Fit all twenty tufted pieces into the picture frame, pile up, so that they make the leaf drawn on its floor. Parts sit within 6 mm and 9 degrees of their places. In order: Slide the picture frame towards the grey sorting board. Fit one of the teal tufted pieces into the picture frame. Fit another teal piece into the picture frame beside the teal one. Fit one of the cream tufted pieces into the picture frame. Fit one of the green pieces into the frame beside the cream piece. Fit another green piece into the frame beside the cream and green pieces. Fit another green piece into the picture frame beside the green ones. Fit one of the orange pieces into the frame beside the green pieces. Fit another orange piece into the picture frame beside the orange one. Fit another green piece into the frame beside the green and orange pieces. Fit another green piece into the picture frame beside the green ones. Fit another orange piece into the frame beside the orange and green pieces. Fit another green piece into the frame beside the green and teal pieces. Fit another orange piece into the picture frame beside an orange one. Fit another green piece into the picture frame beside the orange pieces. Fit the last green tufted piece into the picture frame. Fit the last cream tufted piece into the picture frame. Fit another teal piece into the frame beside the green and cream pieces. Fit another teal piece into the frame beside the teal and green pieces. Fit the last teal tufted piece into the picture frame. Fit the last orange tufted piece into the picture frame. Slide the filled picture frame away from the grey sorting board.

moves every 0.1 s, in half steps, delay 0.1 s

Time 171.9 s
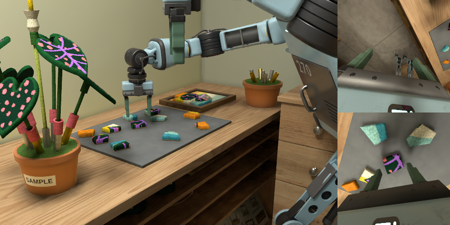C517 R470604585500600500599500516070e541541614 L502527430500600500497500600110e557506388

hold
R501516502
R501530502502502499500
R503538501
R500534500500500500500
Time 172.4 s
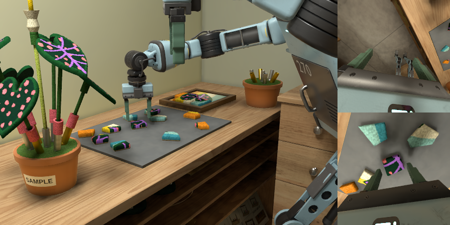C517 R470607586500600501599499516070e541542613 L502527430500600500497500600110e557506388

R500528500
R500516500
hold
R500502500
R500500500500500500487
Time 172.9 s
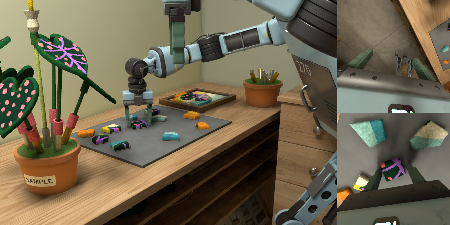C517 R470613586501600501599499516070e541545612 L502527430500600500497500600110e557506388

hold
R500500500
hold
hold
R500500500500500500497
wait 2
R500498500
R500492500
R500482500
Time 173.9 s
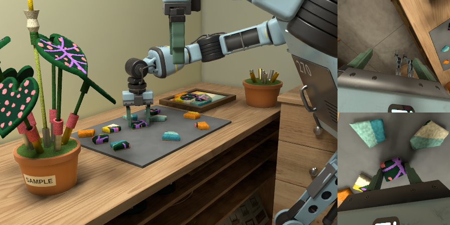C517 R470613586501600501599499516059e541545612 L502527430500600500497500600110e557506388

R500474500
R500468500e499478507
R500472500
R500478500
hold
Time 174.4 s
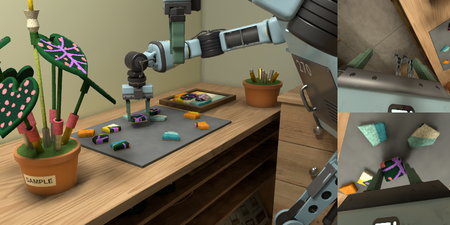C517 R470607586500600501599500516059e541541614 L502527430500600500497500600110e557505388

hold
R500500500
hold
R501498502500498500500
R508494510500488500500
R517490521500474500500
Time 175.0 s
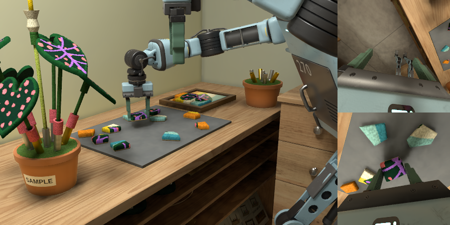C517 R470605586501600501599499516059e541540614 L502527430500600500497500600110e557505388

R530486537500460500500
R540482551500450500500
R553480567500446500500
R562480578500444500500
R568482583500444500500
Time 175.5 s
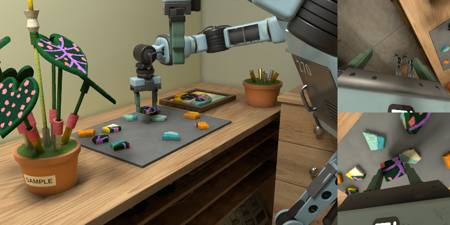C517 R479601597500600501586499552059e550538627 L502527430500600500497500600110e557505388

R568484583500444500500
R566488583500444500500
R566490583500446500500
R569494584500446500500
R569496584500444500500
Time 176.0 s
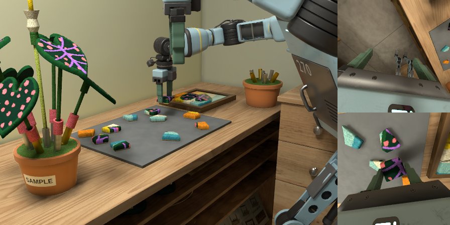C517 R496598617500600500553500585059e570533644 L502527430500600500497500600110e557505388

R569498584502444499500
R567502585502444499500
R566504583499444498500
R566508583499444498500
R567510585502444499500
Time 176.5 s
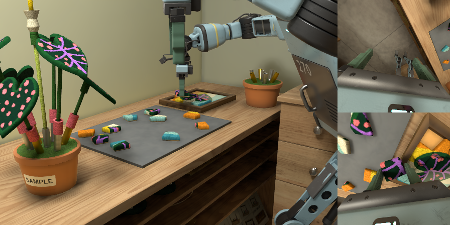C517 R514597639500600500504500600059e591527653 L502527430500600500497500600110e557505388

R569512584502444499500
R566514583500444500500
R562518578500446500500
R552518565500448500500
R542516550500450500500
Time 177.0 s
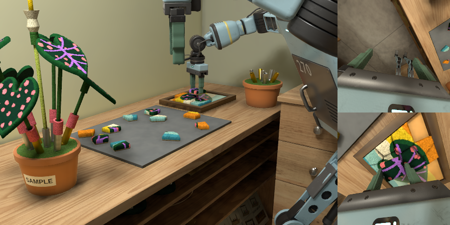C517 R534601664500600500450500587059e606520656 L502527430500600500497500600110e557505388

R527512534502458499500
R517508521502470499500
R508504510
R503502503500496500500e504506500
Le502496499
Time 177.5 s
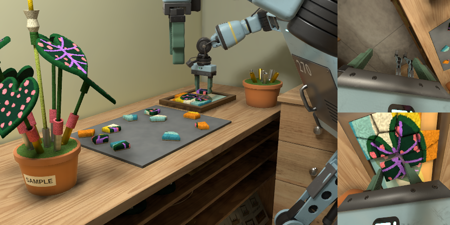C517 R541603672500600500426500567059e610518656 L502527430500600500497500600110e557505388

hold
hold
hold
hold
R499508498
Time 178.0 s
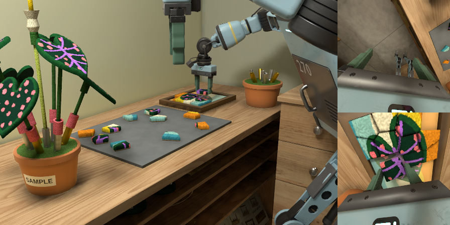C517 R541604672500600500425500566059e610519656 L502528430500600500497500600110e557505388

R498516496
R499520498
R500518500502500499500
R500514500510500509500
R501510497516500519500e529492501
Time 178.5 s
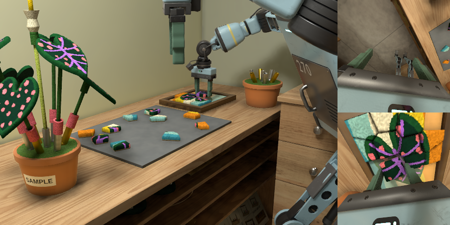C517 R541607672501600501425500566059e609520656 L502527430500600500497500600110e557505388

R502506499517500521500
R499504498516500519500
R497502499512500513500
R493500499506500509500
R491500499
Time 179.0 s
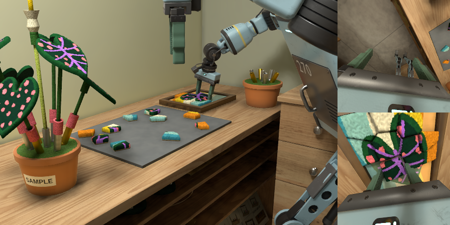C517 R541609671486598514427480565059e615517656 L502527430500600500497500600110e557505388

R493502499500500500518
hold
R498500501
hold
hold
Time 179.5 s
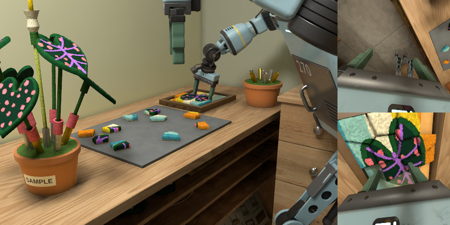C517 R539609671484597516427478565077e615517656 L502527430500600500497500600110e557505388

hold
R500492500
R500484500
R500476500
R501472497500502500478
R500476489499512498500
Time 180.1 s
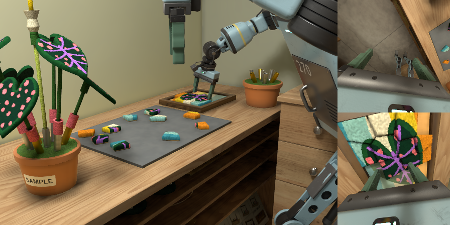C517 R539606671484597516427477565077e616516656 L502527430500600500497500600110e557505388

R499484477497524499500
R497488456497536497500
R497486439494546496500
R494484422494552496500
R493484408495552498500
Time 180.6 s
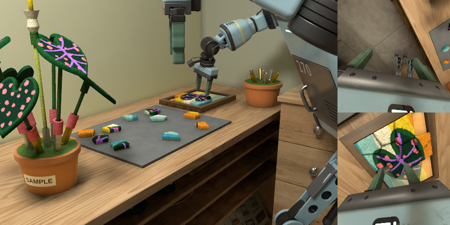C517 R539602664489598517442480579055e615516656 L502527430500600500497500600110e557505388

R492488402495552498500
R492490400493552499500
R492492400493554499500
R492494400491554499500
R492498400491552499500
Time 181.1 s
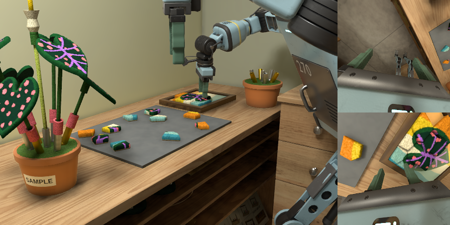C517 R537598637499599514490485598055e606521656 L502527430500600500497500600110e557505388

R492500400494552500500
R491504398494552500500
R491508398492554501500e438526484
R491510398493554503500e433522480
R489510399495552504500
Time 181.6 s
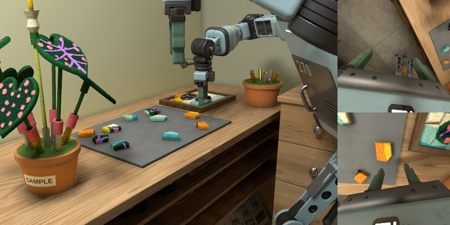C517 R535598612503600508533491594055e591528653 L502527430500600500497500600110e557505388

R491514402494552502500
R490516407493552503500
R492516421493552505500
R492514438495548504500
R494512459497538503500
